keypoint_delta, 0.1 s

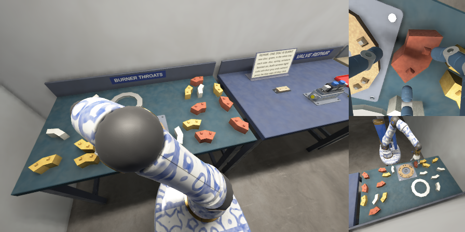R -292 575 279, 0 100 1, -100 0 -3, 74, tips 0 -45 147, 39 23 147, -39 22 146. Base. Camera 653, 0 78 62, 100 0 0

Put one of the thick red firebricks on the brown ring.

R481499498503501499494500502t500500500i500500500m500500500 B500500500
